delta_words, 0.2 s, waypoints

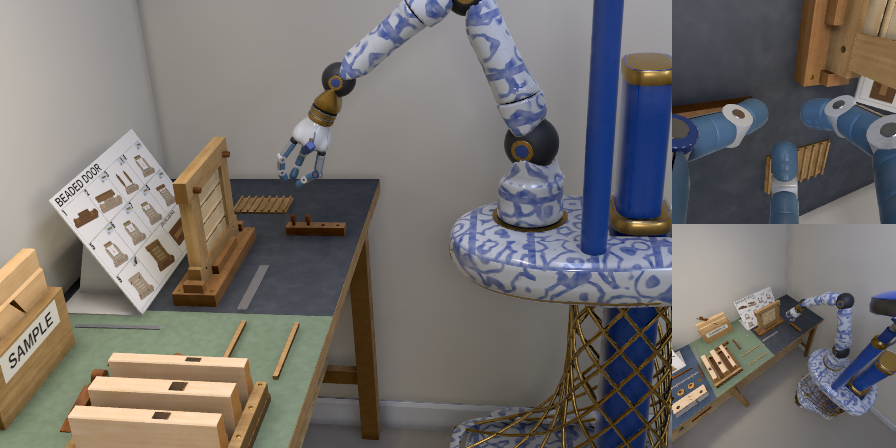R -152 730 1789, -48 88 3, -72 -41 56, 24, tips 0 -20 147, 18 10 147, -17 10 146. Base. Camera 908, -3 43 90, 100 8 0

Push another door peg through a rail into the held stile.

R right 14 down 37 away 46 tipaway 1 ccw 4 tipright 17t500500500i501500500m500499500 B500500500
